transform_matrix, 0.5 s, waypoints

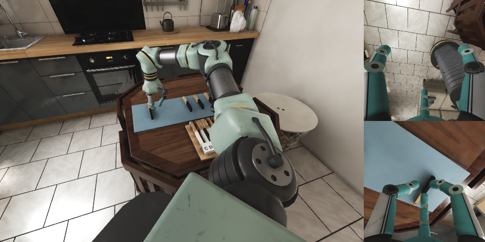R 525 -495 847, 0 0 -100, 63 78 0, 26, tips 0 -21 147, 18 10 147, -18 10 146. L 524 136 1081, 0 0 -100, 0 -100 0, 142, tips 0 82 147, 71 -41 147, -71 -41 147. Base. Head -56 43. Camera 72 -71 1297, 41 -61 -68, -83 -56 0
right matrix: -0.779 0.627 -0.002 0.525 0.627 0.779 -0.002 -0.495 0.000 -0.003 -1.000 0.847; gripper: 0.026; thumb: 0.000 -0.021 0.147; index: 0.018 0.010 0.147; middle: -0.018 0.010 0.146
left matrix: 1.000 -0.001 -0.001 0.524 -0.001 -1.000 0.001 0.136 -0.001 -0.001 -1.000 1.081; gripper: 0.142; thumb: 0.000 0.082 0.147; index: 0.071 -0.041 0.147; middle: -0.071 -0.041 0.147
base: 0.000 0.000 0.000
head: -0.978 0.749

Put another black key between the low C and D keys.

right matrix: -0.784 0.620 0.004 0.578 0.620 0.784 0.003 -0.491 -0.001 0.005 -1.000 0.823; thumb: 0.000 -0.022 0.147; index: 0.019 0.010 0.147
left matrix: 1.000 0.000 -0.002 0.524 0.000 -1.000 -0.001 0.136 -0.002 0.001 -1.000 1.081
